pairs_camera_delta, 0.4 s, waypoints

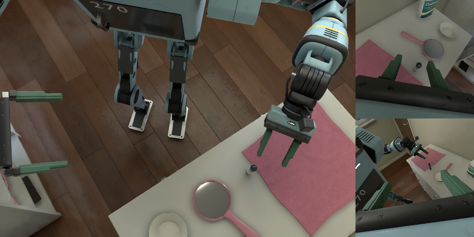R -212 21 574, 89 -4 45, 15 97 -20, 110. L 243 97 836, -30 87 39, -92 -38 14, 56. Camera 976, 1 -33 -94

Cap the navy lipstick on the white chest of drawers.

R: position x=+0 y=+0 z=+0 | L: position x=+25 y=-13 z=-11
